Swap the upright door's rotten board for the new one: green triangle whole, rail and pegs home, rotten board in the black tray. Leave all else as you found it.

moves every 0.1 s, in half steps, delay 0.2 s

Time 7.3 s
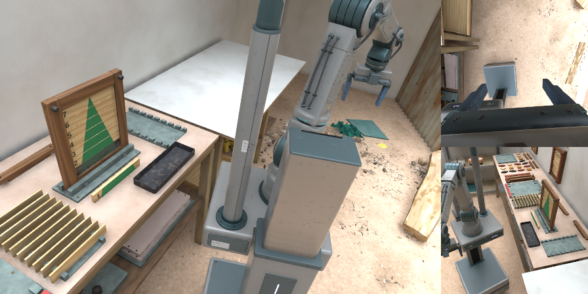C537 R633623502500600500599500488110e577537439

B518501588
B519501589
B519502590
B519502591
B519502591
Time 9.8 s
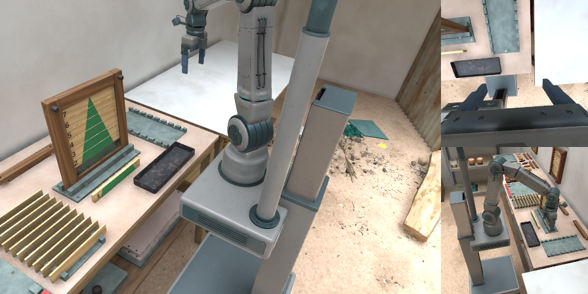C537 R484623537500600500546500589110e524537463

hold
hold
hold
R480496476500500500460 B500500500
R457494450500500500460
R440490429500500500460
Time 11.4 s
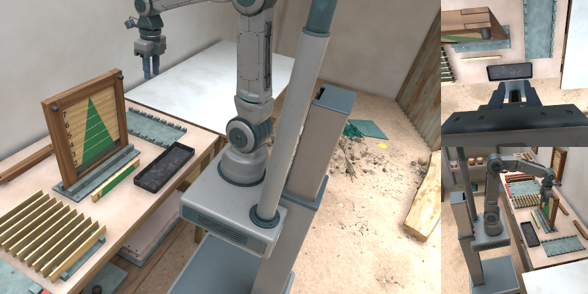C537 R448618496500600500545500589036e521536454

R429490418
R431490418
R431488420500502500500
R431488420
R429490418
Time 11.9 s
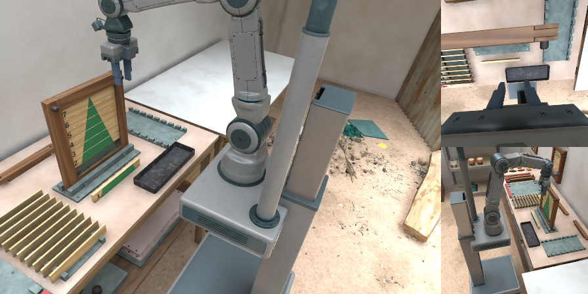C537 R431615477500600500545500589036e514537455

R429490418
R429490418
R431490420
R434490421
R443492432
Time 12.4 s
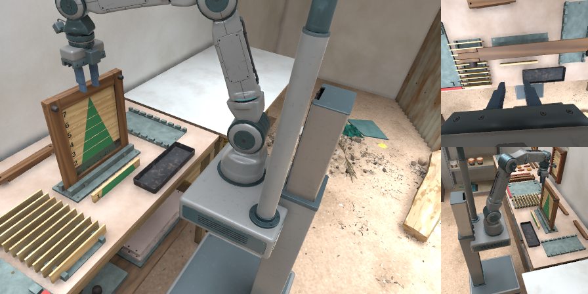C537 R410612454501600500546499589036e495543455

R456494449
R476496473
hold
hold
hold
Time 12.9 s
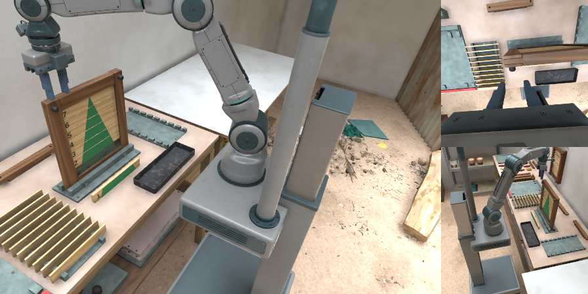C537 R399610440501600500546499589036e486548452

hold
hold
R485530506
R472562511
R476574510
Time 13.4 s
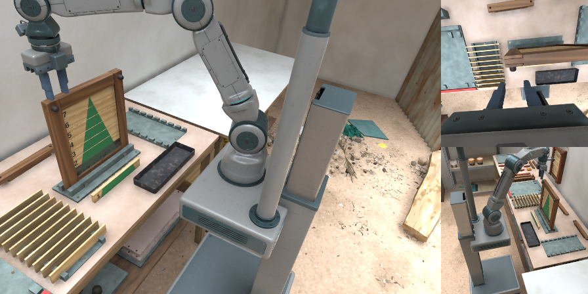C537 R398612441500600500546500589036e485549453

R489558504
R501532502
hold
hold
R500498500498500501464
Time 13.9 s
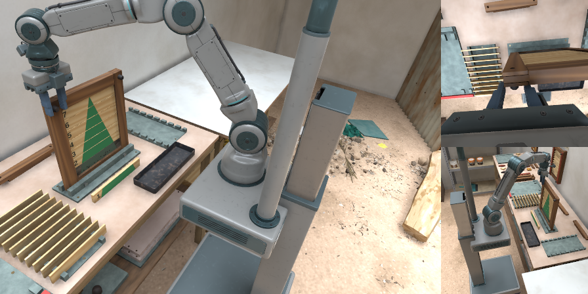C537 R395625442500600500546500589036e481551453

hold
hold
hold
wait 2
R516500491
R532500483
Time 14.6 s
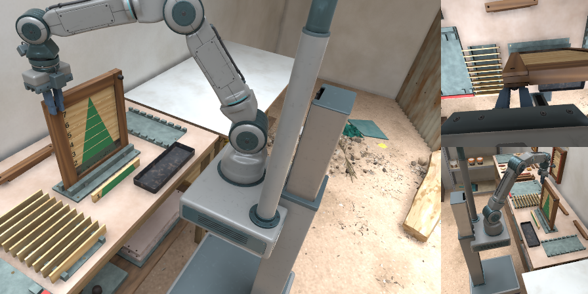C537 R395625442500600499546500589016e481551454

R547500477
R552500475
R552504475
R560514472
R561542476
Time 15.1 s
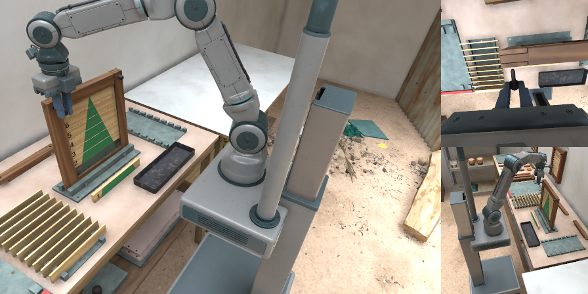C537 R405625437500600499546501589016e489546452

R554572483
R538594492
R531600496
R530602499
R528602500e471514507
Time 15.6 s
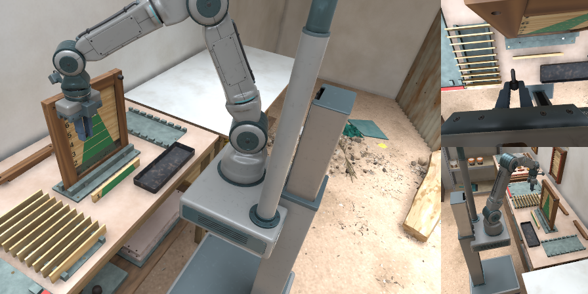C537 R416641433500600499546500589016e494544450

R528604500e464520506
R528602500e460522503
R527602498
R528602500
R524604501
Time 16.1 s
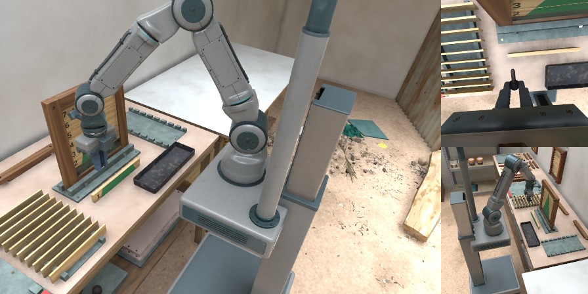C537 R424668433500600499546500589016e486548451

R521602498
R514602499
R509596501
R504574500
R503548501
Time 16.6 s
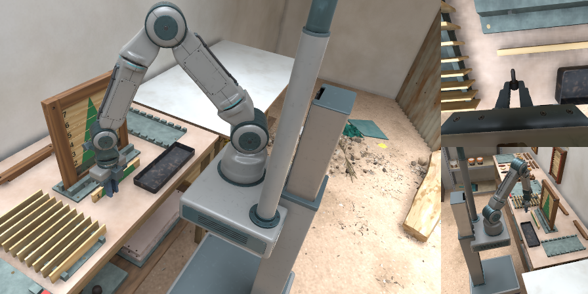C537 R429696432500600500546500589016e471559448

R500530500
R500522500
R500514500
hold
hold
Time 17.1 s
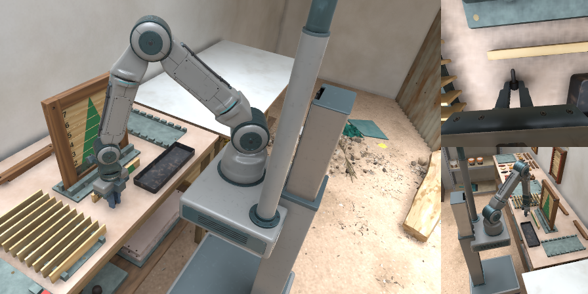C537 R429707432500600500546500589016e462567445

R500500500500500500521
hold
hold
hold
R501482502
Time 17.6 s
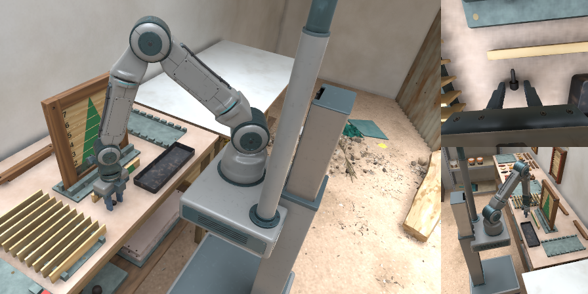C537 R429707432500600500546500589037e462567445

R501452504
R503424512
R502410527
R503408546
R505412561
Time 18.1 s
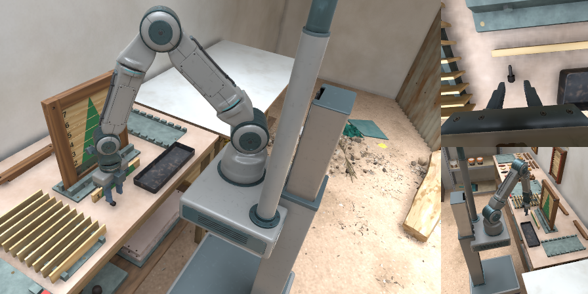C537 R430693435500600500546501589037e471558449

R507416566
R506416569
R506416569
R506418569
R505418567
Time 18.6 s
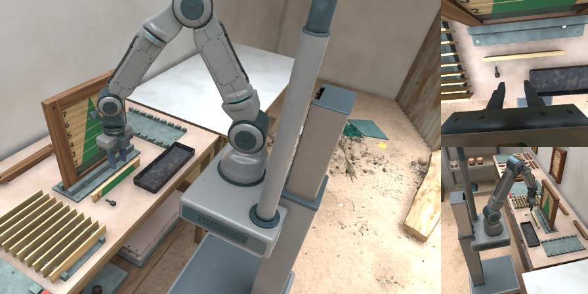C537 R431673450500600499546501589037e486548457

R506418569
R506418569
R508418568
R505418567
R503418568
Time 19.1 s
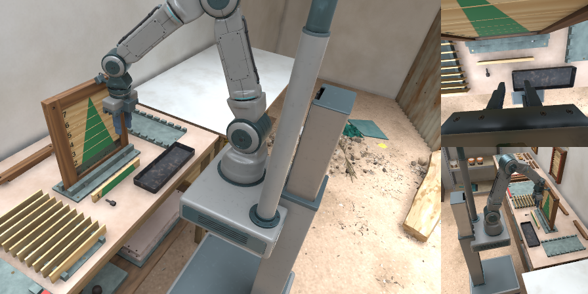C537 R433648470500600499546501589037e506540460

R499418569
R495418569
R491418570
R487420570
R484430562
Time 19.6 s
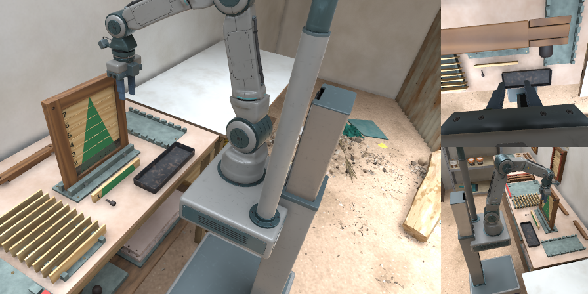C537 R434629486500600499546501589037e511538460

R486442551
R492462533502500499500
R498484516
hold
hold
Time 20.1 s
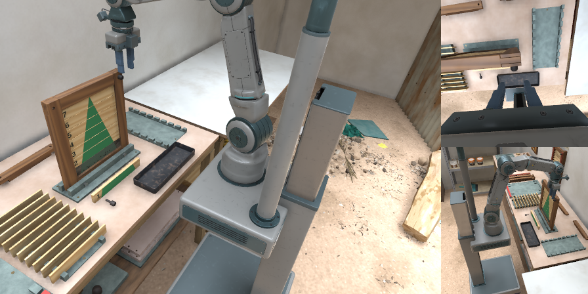C537 R431614499500600500546500589037e510539463

R481520507
R467540513
R471552514
R488548507e485510521
R500528500
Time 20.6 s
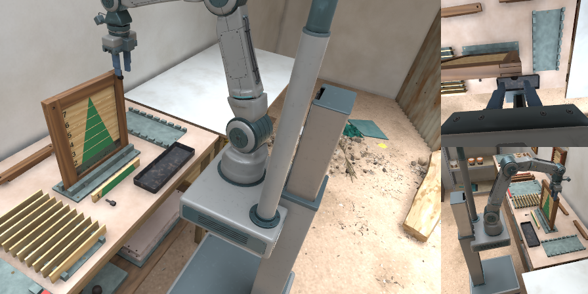C537 R426621502500600500546500589037e505542467

hold
hold
R500500500500502500464
hold
R500500500500500500500
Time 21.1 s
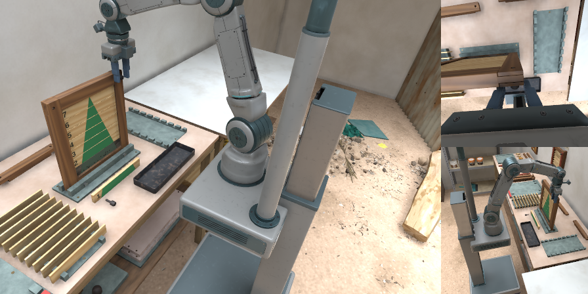C537 R426624501500600500546500589019e504542469

hold
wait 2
R514500492
R530500484
R546500475
R554500472
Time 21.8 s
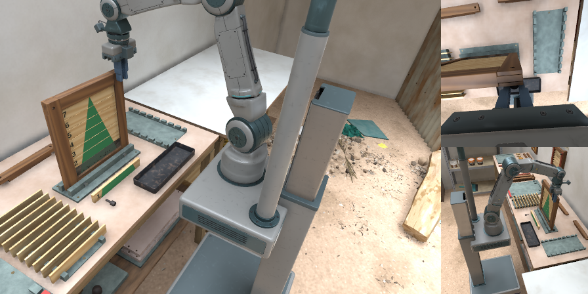C537 R427624501499600501547500588016e506541467

R555504470
R554512463
R544536448
R526562436
R506580433
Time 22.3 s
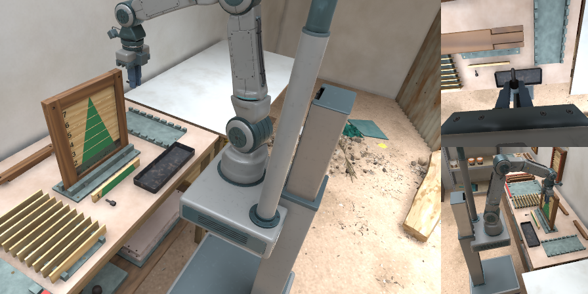C537 R441628491500600500547500588016e516537459

R496584435
R492586436
R489586435
R489586435
R491586435
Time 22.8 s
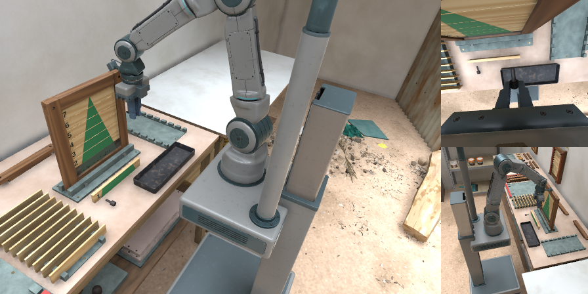C537 R440650474500600500547500588016e509539459

R492586436
R492586436
R491586435
R491586435
R492588441
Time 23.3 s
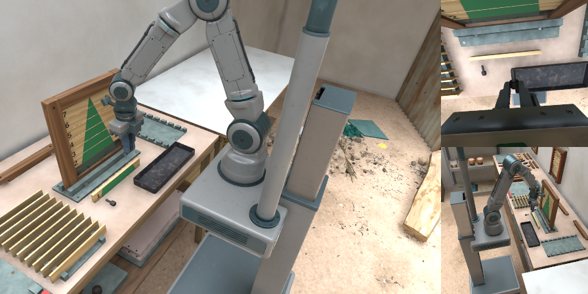C537 R438671458500600500547500588016e496544461

R493592449
R494596464
R497594475
R498574490
R501552497
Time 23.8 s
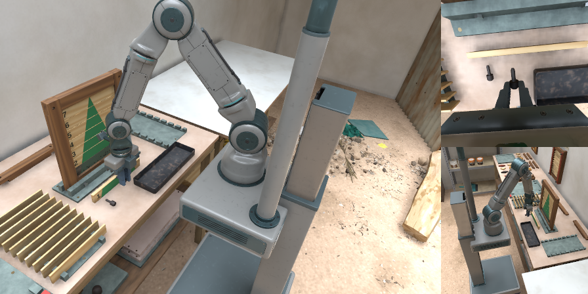C537 R436698445501600500547500588016e471559454

R501532502
R500524500
R500512500
hold
hold
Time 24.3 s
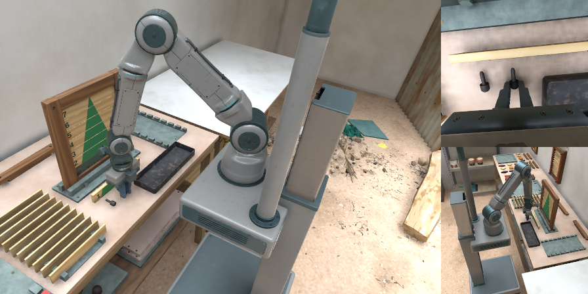C537 R436707444500600500547500588016e464565451

R500500500500500500521
hold
hold
hold
R500494500500498500500
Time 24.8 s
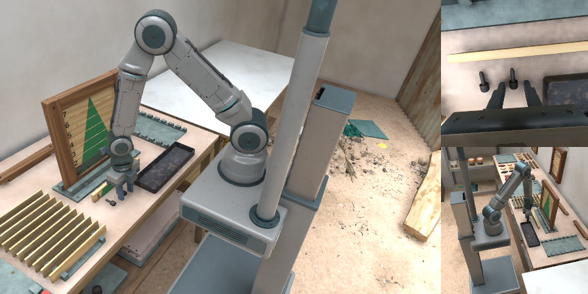C537 R436707444500600500547500588037e464565451

R501468502500488500500
R501438502500478500508
R499414509500468500500
R495404515500464500500
R492402523500462500500
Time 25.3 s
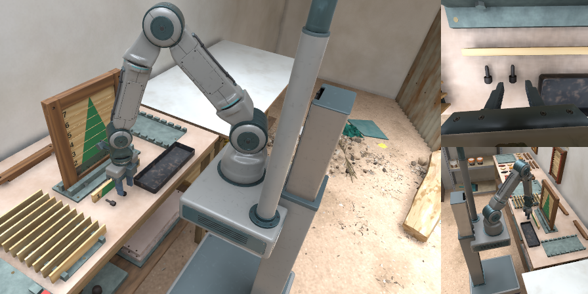C537 R436695445500600500533500594045e473558455

R491402527500462500500
R490402530499462498500
R490402530499464498500e569468527
R490402530500464500500
R490402530500462500500
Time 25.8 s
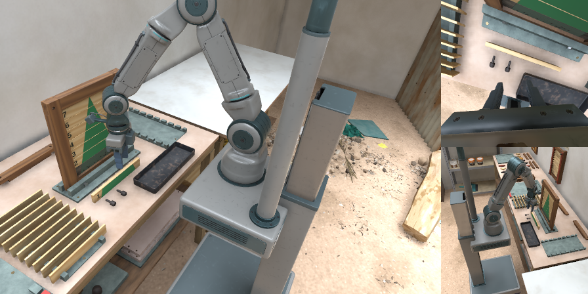C537 R434669452500600500500500600045e492546464

R490402528500462500500
R490402530499462498500
R490402530499462498500
R490402530500462500500
R490402530500462500500
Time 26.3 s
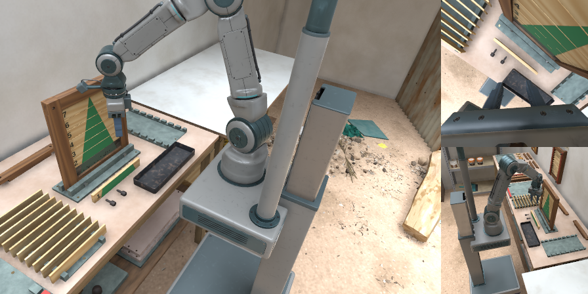C537 R432646459500600500469500595045e505541463

R491404532500462500500
R485410534500462500500
R479420539500462500500
R466438546499462498500
R457454554500462500500
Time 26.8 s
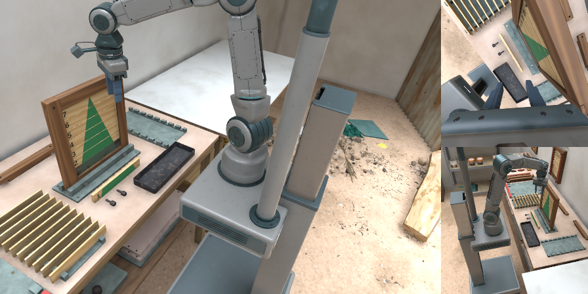C537 R429620467500600500438500579045e513538460

R443472563502464499500
R438484566502464499500
R441496558500468500500
R454500546500476500500
R474500526500488500500
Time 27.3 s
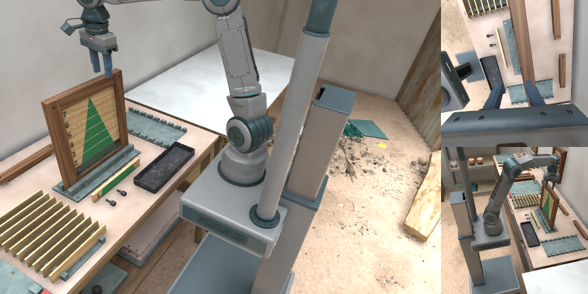C537 R414611484501600500414501551045e501545473

hold
R500500500501500502500
hold
hold
R484528470
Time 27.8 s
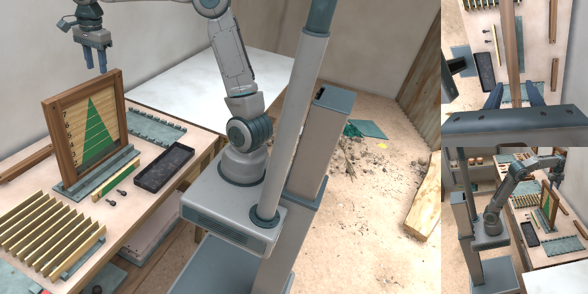C537 R411611487500600500411500546045e498547476

R471554443e471514503
R469564437
R477556453
R488534475
hold
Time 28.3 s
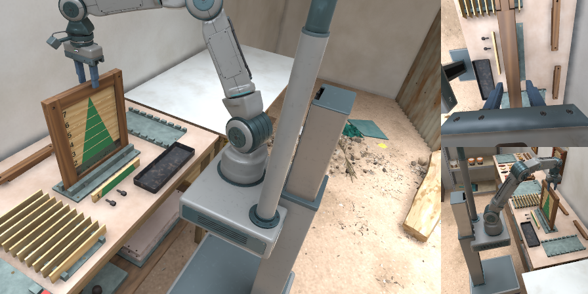C537 R406621477500600500412500547045e493549476

hold
R503498501500500500460
R502498499500500500460
R500500500500500500461
hold
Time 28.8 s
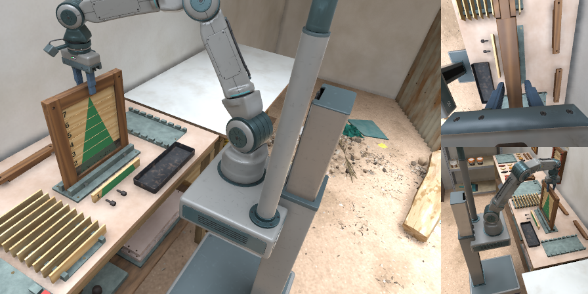C537 R405624475500600500412500547026e491550476

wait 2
R500458500
R500418500
R500410500
R500436500
R500466500
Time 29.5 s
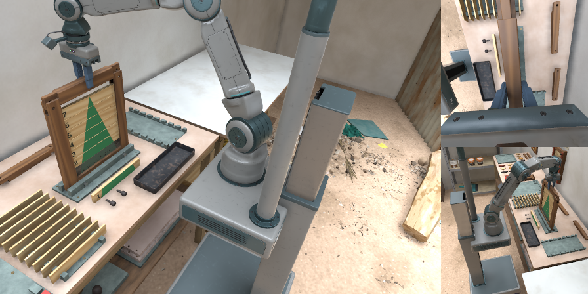C537 R405616475500600500411500546026e492549474

hold
hold
hold
R509500533
R520500567
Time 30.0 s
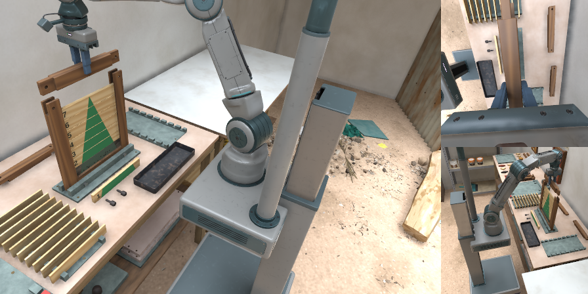C537 R405608475500600500412500547026e492548473

R531498593
R532498601
R532498603
R533500605
R534500607
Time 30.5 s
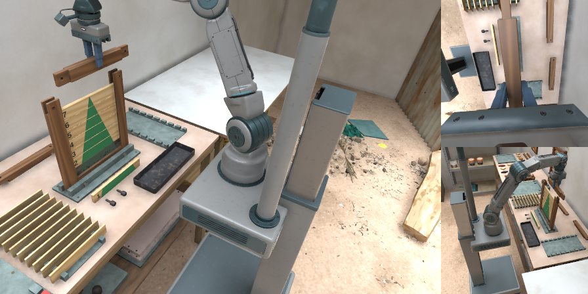C537 R410608492500600500412500547026e497548478

R533498605
R531498606
R531500606e508520546
R531506606
R529512605
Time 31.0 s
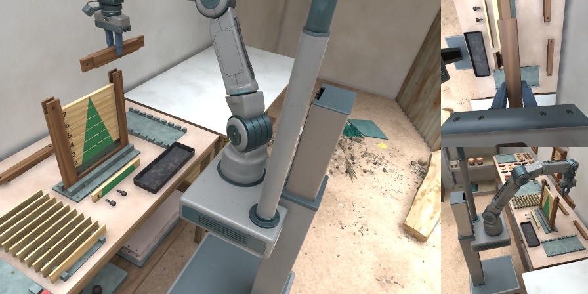C537 R419608520500600500411500547026e500550486

R520528600
R512546594500500500500
R500568582
R492582566
R481594544
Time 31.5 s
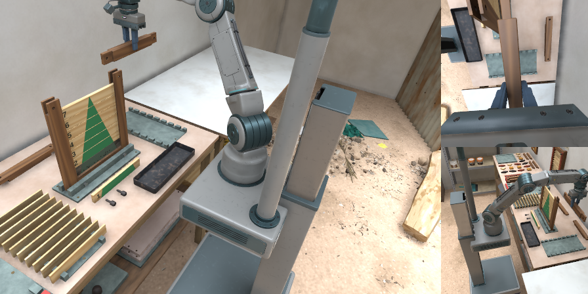C537 R426614546500600500411500546026e500558499

R473600530
R469602521
R468602517
R467602515
R467602515
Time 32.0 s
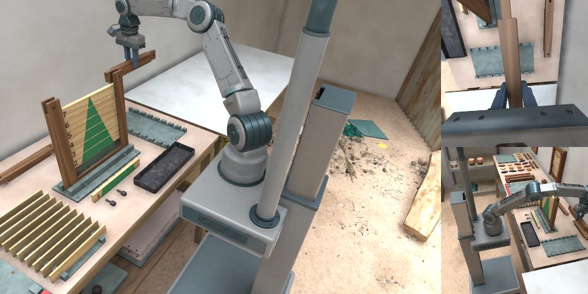C537 R420641559500600500411500547026e491573511

R467602515
R470602516
R473604513
R477604511
R484602509
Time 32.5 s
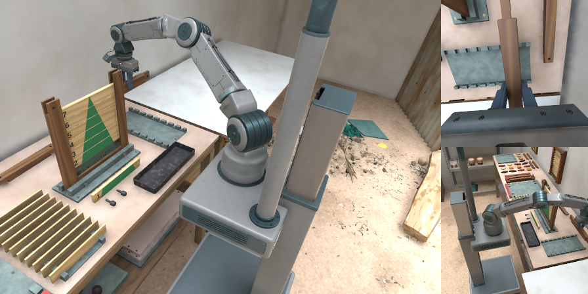C537 R413666563500600500411500547026e483587515

R491596504e485560517
R496576501
R501552502
R500534500
R501528497
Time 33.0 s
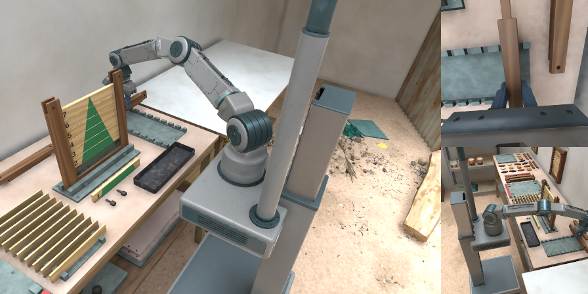C537 R409692565501600500411501547026e478603519

R500516500
hold
hold
R500500500
R500502500500500500515
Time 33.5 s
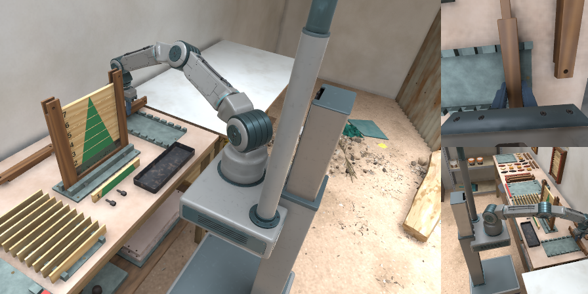C537 R409698565500600500411500546026e477607520

hold
hold
hold
R500494500
R500464500
R502428499500500500496
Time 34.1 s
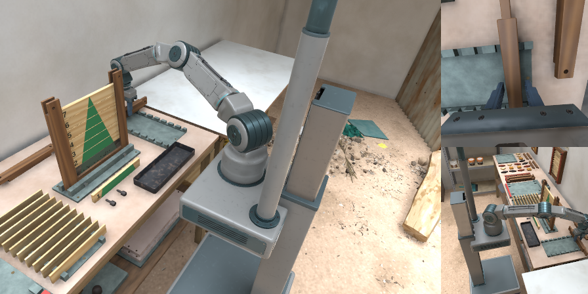C537 R409698565500600500411500546041e477607520

R503400492
R504392483
R507392469
R511394457
R512396450
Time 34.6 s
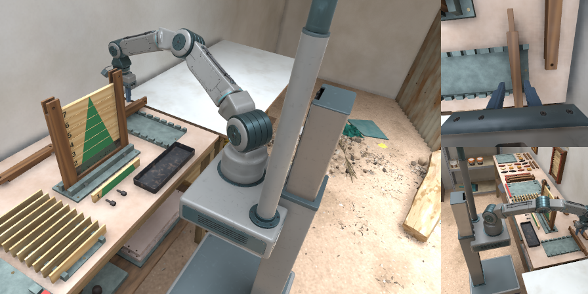C537 R410674561500600500411500546037e481591516

R512396450
R513396452
R513396452
R513396452
R513396452
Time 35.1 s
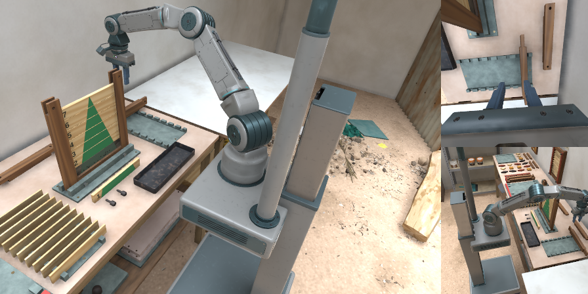C537 R412649550500600500412500547037e487575509

R513396452
R512398450e523458465
R509402442e521460466
R508412434e519462460
R505436414e518462452
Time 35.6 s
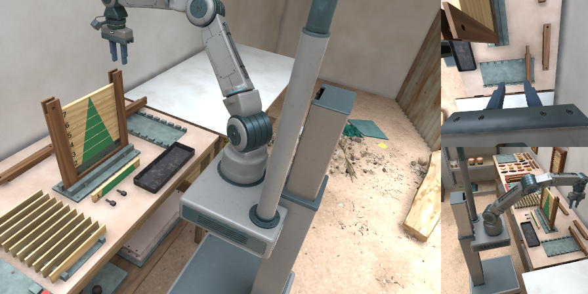C537 R415622536500600500411500547037e494561498

R498462397e517464450
R492484387
R491498385
R491506385
R487510387
